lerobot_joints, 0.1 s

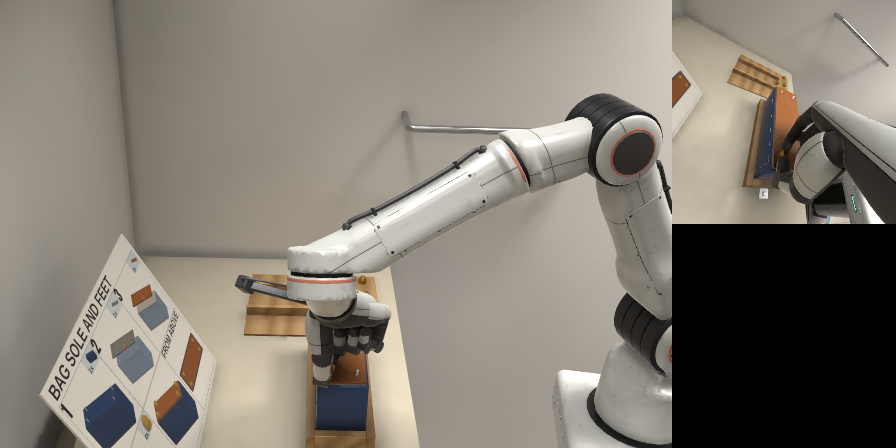R joints -25 22 95 -63 104 101, 563 99 121, 2 0 -100, -18 -98 0, 2, tips 24 50 153, 26 82 156, 9 64 89, -14 61 80, -31 60 72. Torso joints 435. Base. Camera 431 1058 862, 12 -89 -45, -99 -16 4
{"j1.pos": -25.0, "j2.pos": 21.9, "j3.pos": 95.1, "j4.pos": -62.5, "j5.pos": 104.2, "j6.pos": 101.5, "grip.pos": 2, "thumb_x.pos": 23.7, "thumb_y.pos": 49.5, "thumb_z.pos": 153.4, "index_x.pos": 26.1, "index_y.pos": 82.3, "index_z.pos": 155.7, "middle_x.pos": 9.4, "middle_y.pos": 64.3, "middle_z.pos": 89.0, "ring_x.pos": -14.3, "ring_y.pos": 61.0, "ring_z.pos": 79.6, "little_x.pos": -31.4, "little_y.pos": 59.7, "little_z.pos": 72.3, "t1.pos": 435.3, "forward.pos": 0.0, "left.pos": 0.0, "turn_left.pos": 0.0}

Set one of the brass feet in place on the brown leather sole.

{"j1.pos": -25.0, "j2.pos": 22.1, "j3.pos": 95.0, "j4.pos": -62.4, "j5.pos": 104.3, "j6.pos": 101.2, "grip.pos": 0, "thumb_x.pos": 24.7, "thumb_y.pos": 53.0, "thumb_z.pos": 152.4, "index_x.pos": 26.6, "index_y.pos": 77.8, "index_z.pos": 153.7, "middle_x.pos": 9.4, "middle_y.pos": 64.4, "middle_z.pos": 89.0, "ring_x.pos": -14.4, "ring_y.pos": 61.4, "ring_z.pos": 79.3, "little_x.pos": -30.8, "little_y.pos": 59.7, "little_z.pos": 72.4, "t1.pos": 434.9, "forward.pos": -0.1, "left.pos": 0.0, "turn_left.pos": 0.0}
